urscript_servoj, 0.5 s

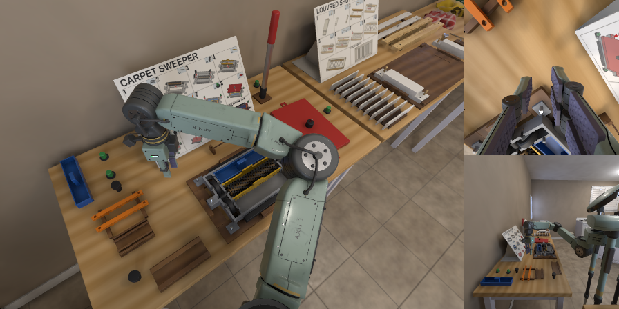R joints 40 113 -78 101 -65 97 -8, 680 121 93, -1 0 -100, 95 -30 -1, 23. Torso joints 578. Base. Camera 277 50 694, 55 -17 -82, -26 -96 2
servoj([0.6990, 1.9662, -1.3612, 1.7589, -1.1335, 1.6952, -0.1413])
rq_move(205)
set_torso([0.578])
set_base([0.000, 0.000, 0.0000])

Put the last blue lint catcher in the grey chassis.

servoj([0.2729, 1.9708, -1.4955, 1.4218, -1.1863, 1.6992, 0.3697])
rq_move(199)
